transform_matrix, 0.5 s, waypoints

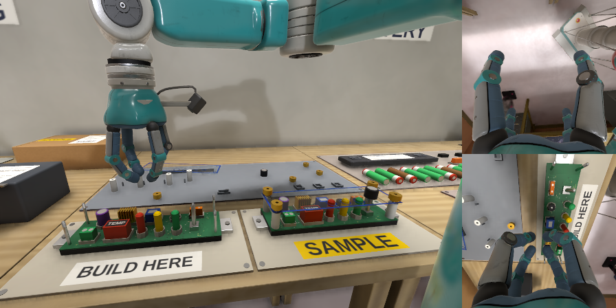R 442 -177 941, 1 0 -100, -15 99 0, 20, tips 0 -17 123, 17 0 123, 0 17 122, -17 0 123. L 312 398 1148, 0 0 -100, 0 -100 0, 126, tips 0 73 123, 73 0 123, 0 -73 123, -73 0 123. Base. Head -46 17. Camera 142 -67 1060, 67 -69 -29, -72 -70 0
right matrix: -0.989 -0.147 0.007 0.442 -0.147 0.989 0.000 -0.177 -0.007 -0.001 -1.000 0.941; gripper: 0.020; thumb: 0.000 -0.017 0.123; index: 0.017 0.000 0.123; middle: 0.000 0.017 0.122; ring: -0.017 0.000 0.123
left matrix: 1.000 -0.002 -0.001 0.312 -0.002 -1.000 0.000 0.398 -0.001 0.000 -1.000 1.148; gripper: 0.126; thumb: 0.000 0.073 0.123; index: 0.073 0.000 0.123; middle: 0.000 -0.073 0.123; ring: -0.073 0.000 0.123
base: 0.000 0.000 0.000
head: -0.799 0.297

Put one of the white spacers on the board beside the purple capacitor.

right matrix: -1.000 -0.028 0.003 0.599 -0.028 1.000 0.003 -0.165 -0.003 0.003 -1.000 0.926; gripper: 0.023; thumb: 0.000 -0.018 0.123; index: 0.018 0.000 0.123; middle: 0.000 0.018 0.123; ring: -0.018 0.000 0.123
